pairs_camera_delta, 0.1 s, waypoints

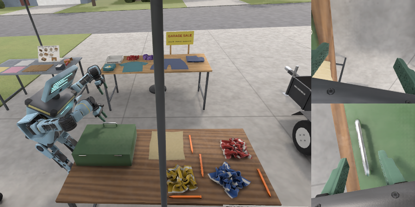R -451 134 1683, 50 72 47, -3 56 -83, 51. L -504 -131 1859, 33 80 51, 12 -57 82, 110. Base. Camera 1265, -5 -83 -56

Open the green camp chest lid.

R: position x=+0 y=+4 z=+9 rotation rx=+0.2 ry=+0.0 rz=-0.1 | L: position x=-1 y=+0 z=+7 rotation rx=+0.1 ry=-0.3 rz=+0.5 | base forward=+0 left=+0 turn_left=+0.0
